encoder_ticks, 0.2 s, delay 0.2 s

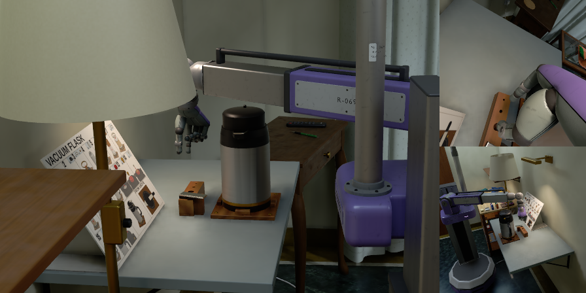R joints -57 91 223 -20 -83 80, 498 600 159, -23 17 -96, 90 -34 -28, 20, tips 15 19 122, 15 71 123, 6 36 86, -8 31 78, -18 32 70. Torso joints 706. Base. Camera -1295 340 694, 96 9 -28, 8 -100 -4
1405,3087,223,1823,1106,2962,20,15,19,122,15,71,123,6,36,86,-8,31,78,-18,32,70,706,0,0,2048

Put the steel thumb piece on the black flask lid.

1292,3017,191,1646,1092,3087,17,15,23,122,15,73,123,6,36,87,-8,31,77,-18,32,71,706,0,0,2048
